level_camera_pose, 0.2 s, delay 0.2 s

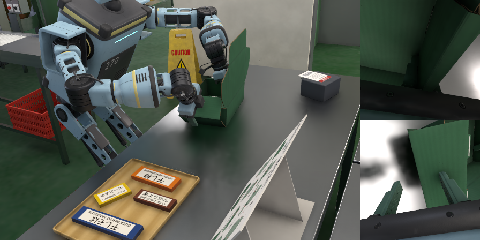R 10 623 1179, 22 82 53, 32 -57 76, 68. L 161 690 1470, 28 95 -11, 38 0 92, 10. Base. Camera 710, -4 48 88, 100 8 0
R503656545522582553532443576068 L540673618528595489538500592010 B500500500

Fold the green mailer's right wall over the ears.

R508657557527579555528439574054 L540674618529595489538499593007
